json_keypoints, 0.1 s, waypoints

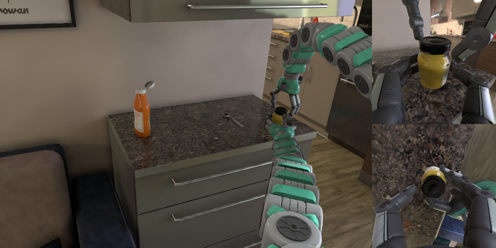R 577 -688 103, 13 -12 -99, -97 20 -15, 69, tips 0 -44 145, 12 42 146, -12 43 147. L 583 -691 50, 51 -86 3, -86 -51 -5, 52, tips 0 34 145, 12 -34 147, -12 -35 146. Camera 143 466 589, 57 -69 -44, -76 -64 2
{"right": {"points": [562.1, -673.6, 220.7, 620.5, -696.4, 109.1, 534.3, -678.8, 95.9], "thumb": [0.0, -43.6, 145.4], "index": [11.5, 42.3, 146.2], "middle": [-11.5, 42.6, 146.7]}, "left": {"points": [521.6, -587.6, 46.6, 552.1, -709.0, 48.0, 613.8, -672.2, 51.7], "thumb": [0.0, 34.4, 144.9], "index": [11.5, -34.2, 146.5], "middle": [-11.5, -35.0, 146.5]}}

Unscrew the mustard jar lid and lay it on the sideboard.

{"right": {"points": [561.4, -673.7, 220.8, 620.2, -695.9, 109.5, 534.8, -679.1, 95.8], "thumb": [0.0, -41.2, 145.4], "index": [11.5, 40.0, 146.2], "middle": [-11.5, 40.3, 146.7]}, "left": {"points": [522.0, -587.3, 49.0, 558.7, -705.1, 49.3, 608.0, -675.7, 51.9], "thumb": [0.0, 1.7, 133.3], "index": [11.5, -7.2, 139.6], "middle": [-11.5, -8.0, 139.5]}}
